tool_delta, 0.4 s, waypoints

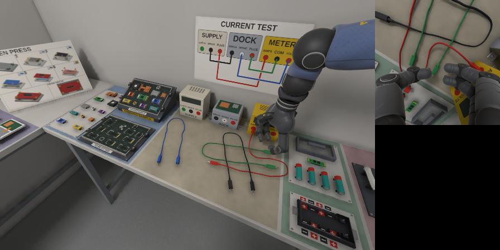R 304 477 439, -1 100 3, -16 -3 99, 24, tips 0 -24 159, 15 22 160, -15 23 160. Camera 529, 0 65 76, 100 0 0

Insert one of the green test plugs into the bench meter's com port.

R497501546503500507499t500499500i500500500m500500500
